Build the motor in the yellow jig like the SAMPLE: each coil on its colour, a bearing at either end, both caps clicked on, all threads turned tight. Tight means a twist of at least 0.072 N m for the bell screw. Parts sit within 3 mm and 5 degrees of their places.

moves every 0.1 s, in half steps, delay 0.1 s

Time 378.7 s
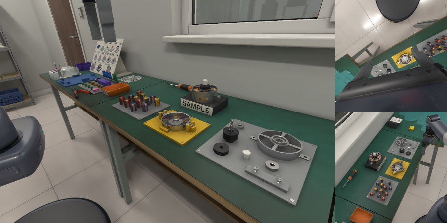C527 R466506347500600501448499586110e382437348

hold
B503497500
B510489500
B520479500
R505502497 B529469500
B536462500
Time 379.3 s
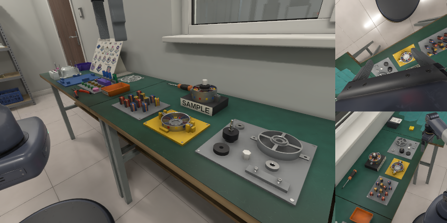C527 R477506344500600501448499585110e393437345

B539458500
B541457500
B539458500
B535463500
B527471500
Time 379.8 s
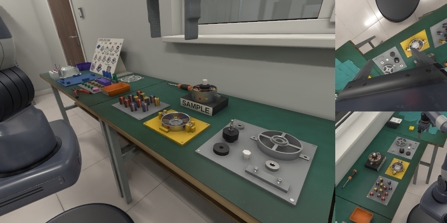C527 R504506337499600501448499586110e417437338

B518480500
B509490500
hold
hold
hold
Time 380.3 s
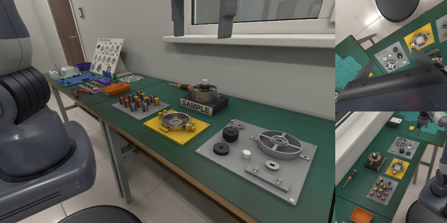C527 R513506334499600501448499586110e429437335

hold
hold
hold
R506510506499494502500
R514522515497488503460
R527542528493478508460
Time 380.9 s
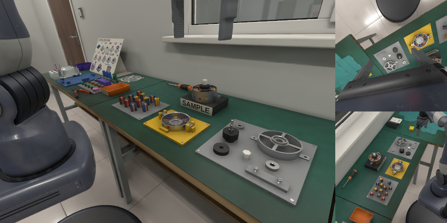C527 R514508335499600500446499584109e430437335

R539560540490468511460
R556584554487456513460
R565598564485448514460
R570606569480444515465
R572606570479444512500
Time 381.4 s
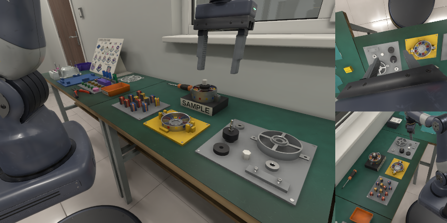C527 R530531350488598483416499554059e458447344

R573606571479442508500
R576606569477442505500
R576604569476442503500
R577602568477444501500
R567588558479452499500
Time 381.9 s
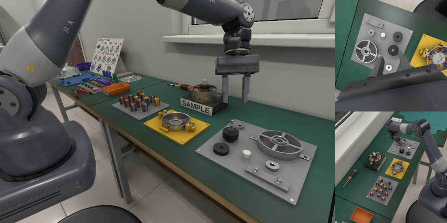C527 R550560369498591459400499503042e481470364

R556570548484460497500
R536542531491474495500
R523526520493484496500
R513510506497492497500
R504502501
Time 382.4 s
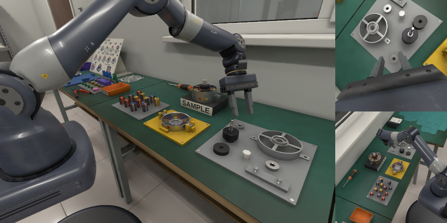C527 R559572377509586451402500481042e486482372

hold
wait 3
R499498497
R499496497
hold
hold
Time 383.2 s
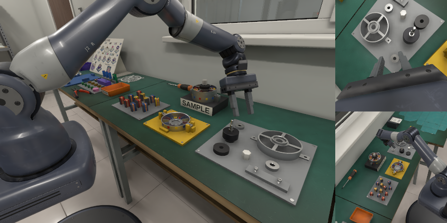C527 R560572377510587451402500481042e486482372

hold
R497512497
R495524496501500503500
R494528498
R494526498
R494516498
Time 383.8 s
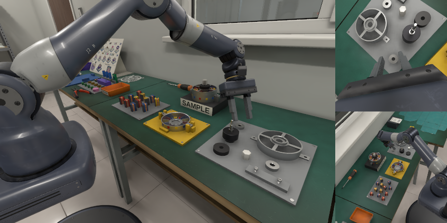C527 R559577376509587451402499481042e487484372

hold
hold
hold
R500506500
R500514500
R500516500
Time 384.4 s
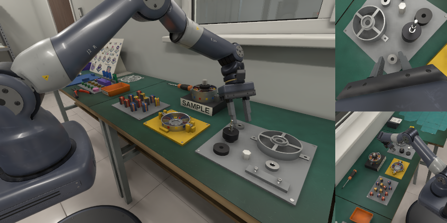C527 R559580376509587451402499481042e488486373

R501510498
R499506497
hold
R498500499
R500498500502500501483
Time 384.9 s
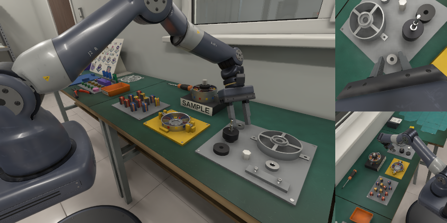C527 R559582376509587451402499481042e488487373

hold
R499498497500500500500
hold
hold
R498500499500500500496
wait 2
R498486499
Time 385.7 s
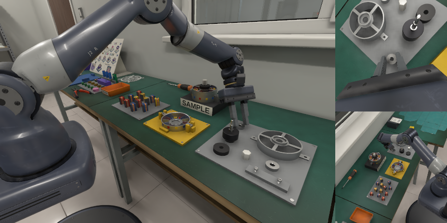C527 R559582376509587452402499481028e488487373

R496470499
R485452501500502500500
R467444504500504500500
R438444509500506500500
R411454515500510500500
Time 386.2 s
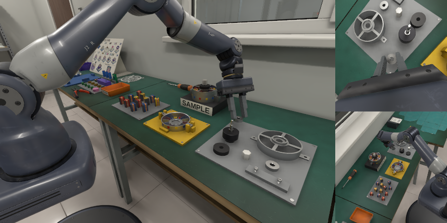C527 R554572377508587451402499482028e482476372

R391474519500512500500
R379494521499512502500
R377510520501512503500
R375520522502514501500
R384524519500514500500
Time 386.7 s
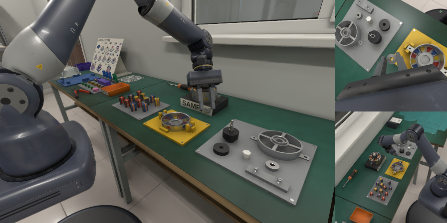C527 R527568383503587451400499491028e470464374

R399524517499512502500
R427520512501508503500
R453514508
R478506503
R494502500500502500500
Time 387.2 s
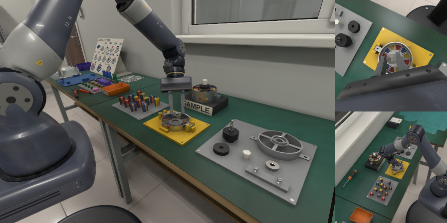C527 R504574387499587451400499500028e461460377

hold
hold
R501506498
R499514497
R499518497
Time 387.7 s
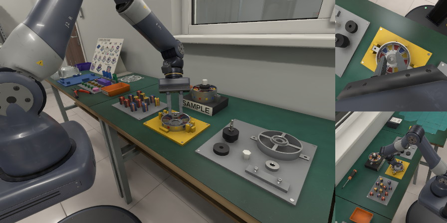C527 R503575387498587451400499501028e461461378

R498518499
R500514500
R500510500502500501500
R501506498
R499504497
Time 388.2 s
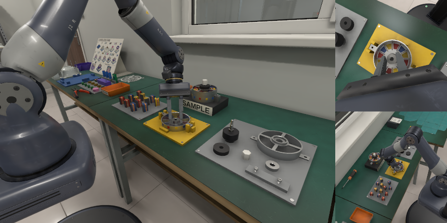C527 R503579387498587451400498501028e463463379

R499502497
hold
hold
R501498498500500500510
R501498498500500500509
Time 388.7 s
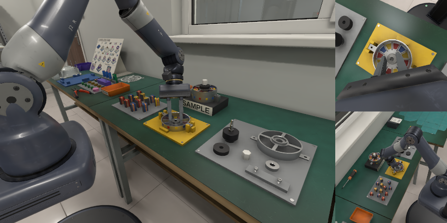C527 R503580387498587451400498501029e463463379

hold
R498500499
R498488499
R499470497
R494452504503504499500
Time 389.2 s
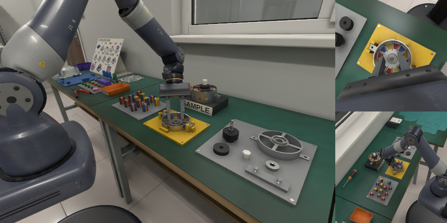C527 R503578387498587451400498501037e463463379

R484440516506510500500
R468448538511522499493
R451472566520538498500
R436492586525550494500
R427500600530558491500
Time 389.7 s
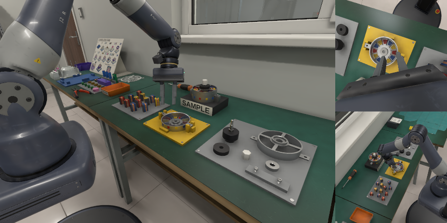C527 R493567401490593465404500527030e455456376

R425504606531562489500
R424508608530564487500
R428512603527560484500
R434516596525556481500
R449516578520546484500
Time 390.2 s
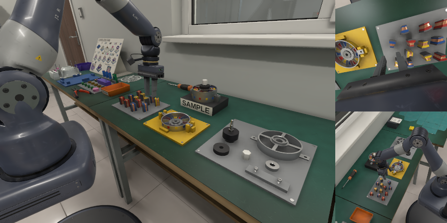C527 R475570429493600494432500574030e444453380

R467514550512530489500
R482510528506516494500
R492504510503508497500
hold
hold
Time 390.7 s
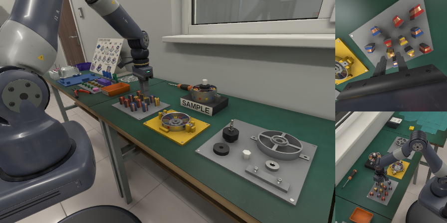C527 R470572436499600500445500583030e441454383

hold
R503510499
R505520497
R503522497
R501518498
R500510500
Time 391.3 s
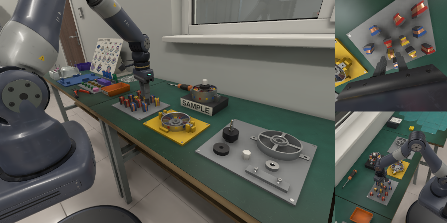C527 R470576436499600500445499583030e442455385

hold
R499500497
R499500497500500500470
hold
hold
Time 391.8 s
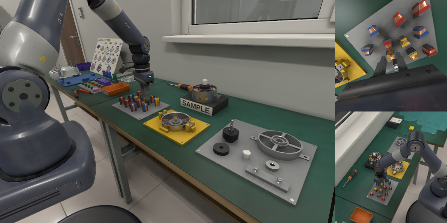C527 R470577437499600500445499583024e443456386

hold
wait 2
R501488498
R501476496
R501460498
R499448497
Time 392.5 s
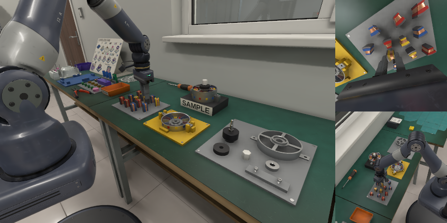C527 R470574436499600500445499583023e442454383

R502444494
R506446487500502500500
R517458468500508500500
R531474445500516500500
R549488417500524500500
